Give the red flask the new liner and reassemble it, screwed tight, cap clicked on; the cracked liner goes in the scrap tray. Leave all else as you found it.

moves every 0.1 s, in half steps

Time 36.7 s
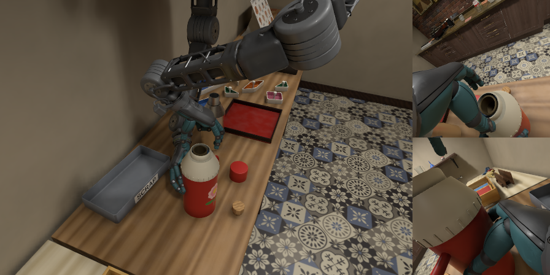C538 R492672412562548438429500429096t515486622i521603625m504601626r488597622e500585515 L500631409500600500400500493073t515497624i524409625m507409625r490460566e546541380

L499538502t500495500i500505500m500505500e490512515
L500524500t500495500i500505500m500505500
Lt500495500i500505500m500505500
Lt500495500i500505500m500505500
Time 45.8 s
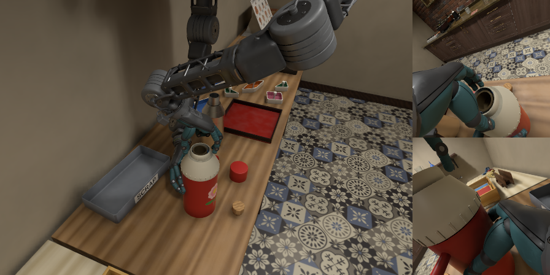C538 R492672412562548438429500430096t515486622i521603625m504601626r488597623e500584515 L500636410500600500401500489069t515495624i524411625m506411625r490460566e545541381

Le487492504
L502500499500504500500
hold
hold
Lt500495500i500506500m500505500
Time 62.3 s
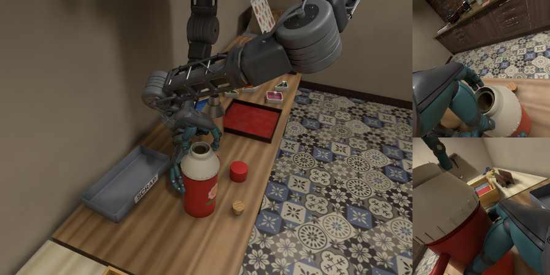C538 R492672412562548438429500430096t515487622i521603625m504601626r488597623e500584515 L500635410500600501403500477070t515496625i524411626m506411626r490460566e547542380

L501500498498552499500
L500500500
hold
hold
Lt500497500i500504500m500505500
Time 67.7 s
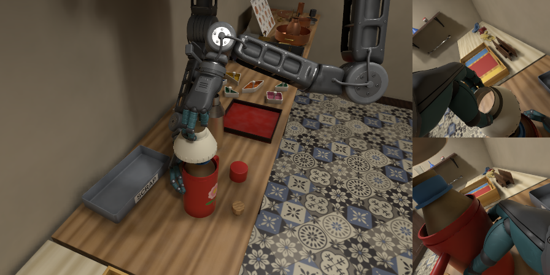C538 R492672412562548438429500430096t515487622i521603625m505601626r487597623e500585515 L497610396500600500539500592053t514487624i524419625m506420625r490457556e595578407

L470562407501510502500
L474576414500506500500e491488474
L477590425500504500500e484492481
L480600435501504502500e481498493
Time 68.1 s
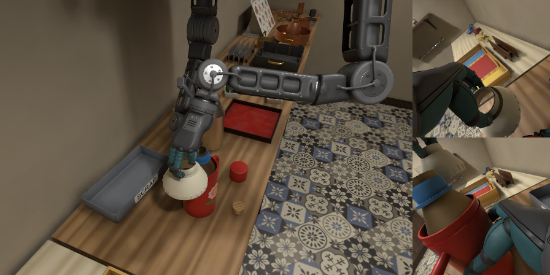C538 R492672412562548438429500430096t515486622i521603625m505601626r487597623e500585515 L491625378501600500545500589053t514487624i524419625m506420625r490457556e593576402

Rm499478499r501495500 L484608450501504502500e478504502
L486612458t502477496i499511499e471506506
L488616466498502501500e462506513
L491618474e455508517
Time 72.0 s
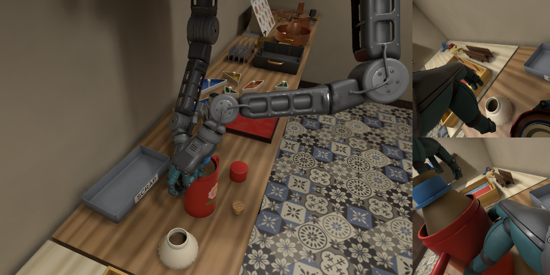C538 R492672412562548438429500429096t515487622i521603625m504601626r488597623e500585515 L493639384500600500577500563077t515499625i524407626m506407625r490460566e599573399

L529434589500562500500e556454453
L530446593500564500500
L526460586502558499500
L521476575502552499500
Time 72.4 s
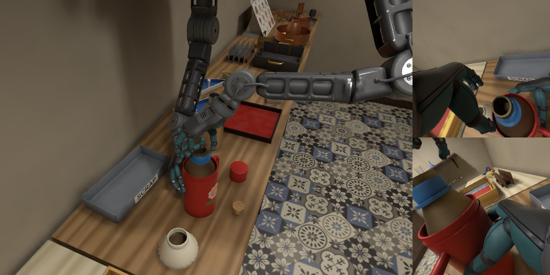C538 R492672412562548438429500429096t515487622i521603625m504601626r488597623e500585515 L498628403500600500597500525077t515499625i524407626m506407625r490460566e609565391

L516494556500540500500
L513508538500526500500
L505510519502512499500
hold
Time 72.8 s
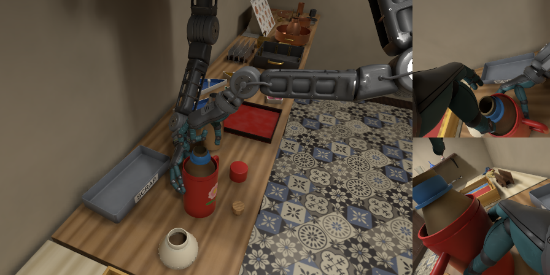C538 R492672412562548438429500429096t515487622i521603625m504601626r488597623e500585515 L501629410500600500600500509077t515499625i524407626m506407625r490460566e611562388

hold
L500500500500500500500
L499504498t500496500i500504500m500505500
L498522494
L497540488t500496500i500504500m500505500
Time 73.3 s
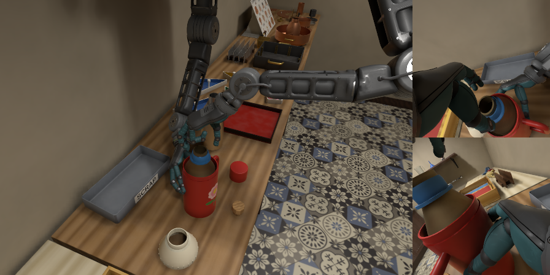C538 R492672412562548438429500429096t515487622i521603625m504601626r488597623e500585515 L500631409500600500600500509071t515496625i524410626m506410625r490460566e610563389

L498548492t500496500i500504500m500505500
L499542496t500496500i500504500m500505500
L500526500t500496500i500504500m500505500
Lt500496500i500504500m500505500
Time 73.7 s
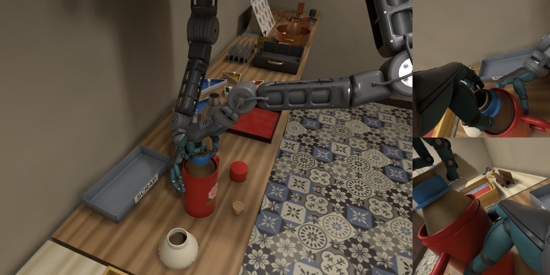C538 R492672412562548438429500429096t515487622i521603625m504601626r488597623e500585515 L500639408500600500600500509062t515492625i524415626m506416625r490460566e609565391

Lt500496500i500504500m500505500
Lt500496500i500504500m500505500
Lt500496500i500505500m500505500
Lt500496500i500505500m500505500
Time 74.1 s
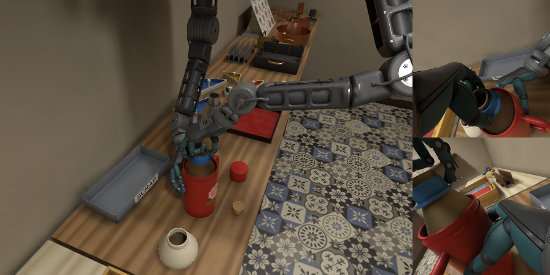C538 R492672412562548438429500429096t515487622i521603625m504601626r488597623e500585515 L500639408500600500600500509051t515487625i524420626m506423625r490460566e609565391

Ri499466503m500478499 Lt500496500i500505500m500505500
Lt500496500i500505500m500502500
Lt500501500i500505500m500499500
Lt500497500i500502500m500502500
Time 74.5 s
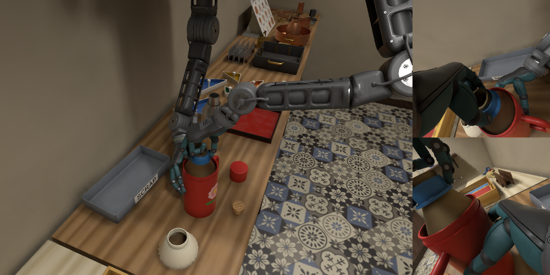C538 R492672412562548438429500429096t515487622i521603625m504601626r488597623e500585515 L500639408500600500600500509047t515486625i524424626m506425625r490460566e609565391

Lt501491499i500503499m500505499r500500498
Lt501485498i499506499m500507498r500500497
Lt501484498i499507499m500507498
L500498500t501484498i499508499m500508498r500500497
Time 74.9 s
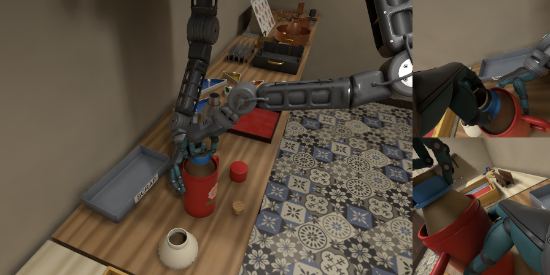C538 R492672412562548438429500429096t515487622i521603625m504601626r488597623e500585515 L500639408500600500600500509044t515485624i524425626m506426625r490460563e609565391

L500490500r500500497
L500480500
L500470500r500500497
L498464501
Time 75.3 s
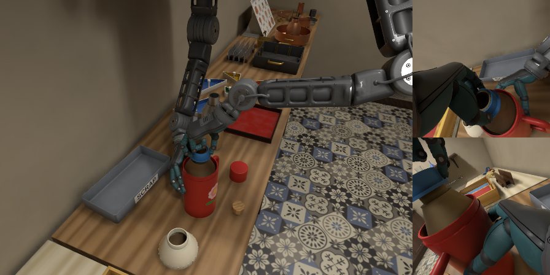C538 R492672412562548438429500429096t515487622i521603625m504601626r488597623e500585515 L500635408500600500600500509044t515484625i524425626m506426625r490460560e610564390

L498458501
L501458502r500499498
L502472501
hold
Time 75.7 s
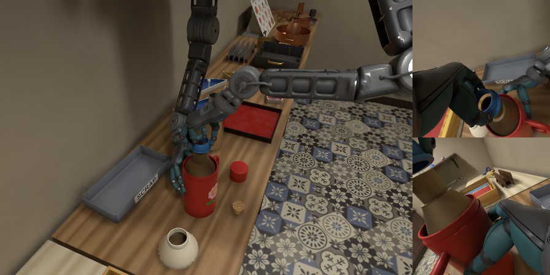C538 R492672412562548438429500429096t515487622i521603625m504601626r488597623e500585515 L500628408500600500600500509044t515484625i524425626m506426625r490459557e611562388

Lr500499499
L498500501
hold
L500500500
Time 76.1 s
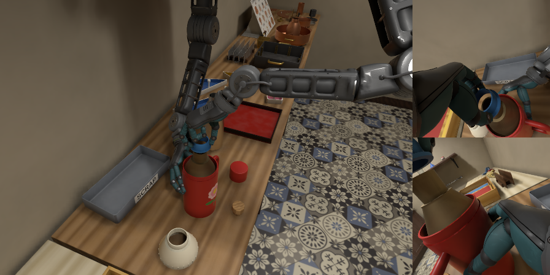C538 R492672412562548438429500429096t515487622i521603625m504601626r488597623e500585515 L500627408500600500600500509044t515484625i524425626m506426625r490458556e610562388

Rt499523504i500483503m500489500r500497500 L507496494500498500500
Rt499500500i500499500m500499500r500500501 L517490485500496500500
R492494508t500498499i500502499m500502500r500502500 L533486470500492500500
R477484523t500497499i500503499m500504500r500504500e482506549 L551486453500488500500e547456481
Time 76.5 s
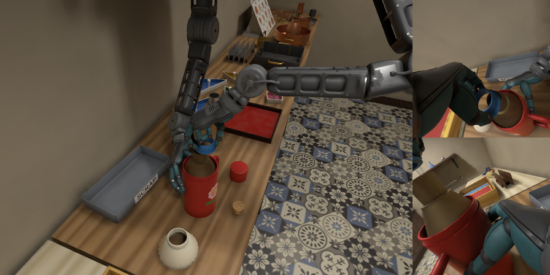C538 R491671413562548438429500429096t515485622i521604624m504602626r488598623e500585516 L505625404500600500599500513044t515484625i524425626m506426625r490458556e614559387

R458470543t501494497i500510495m500511495r500512496e470508577 L564492441500484500500e557444480
R443460555t500489494i500514492m500515492r500515494e460502594 L571496433500482500500
R447450556501504502500t497493495e466496601 L571502435502482499500
R460442549503512503500t499497497i500505496r500510495 L563506441500484500500
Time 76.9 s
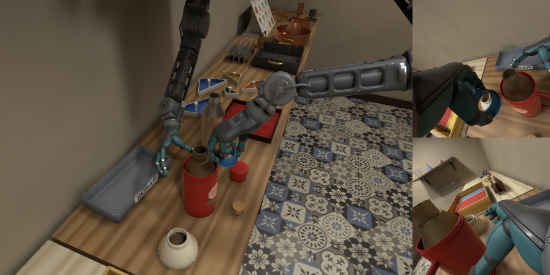C538 R481662424560549437428500431096t513475616i521618617m504617619r487613618e493585535 L519625390500600500597500525044t515484625i524425626m506426625r490458556e626547383

R484434531507522504500t501500499i500501499m500502499r500506496 L550510455500488500500
R508424514511532509500t502501500 L533514470500492500500
R529414498511540511500 L519514480499494498500
R542414488513544511500 L509508489
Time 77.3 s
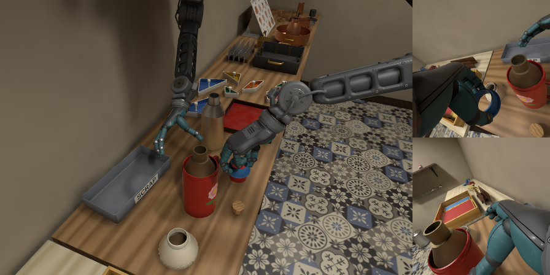C538 R483647426541559430414500450096t515476616i521618616m504618618r487618614e487582552 L525627384500600500595500531044t515485625i524425626m506426625r490458556e631541383

R551420482517546508500
R558426476521548507500 Lt500484497r500499499
R558430471522548506500
R550442472520540505500
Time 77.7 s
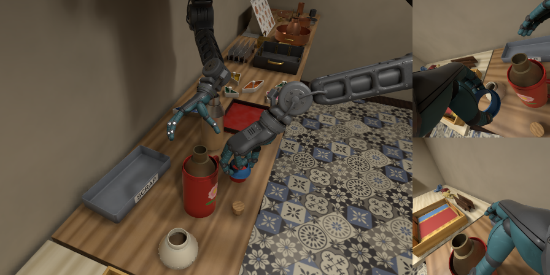C538 R495633421514570430402501480096t515476616i521618616m504618618r487618614e497584549 L525627384500600500595500531044t515484624i524425626m506426625r490457556e631541383

R540458472516532504500
R524476481509520502500
R512490490
L499502502
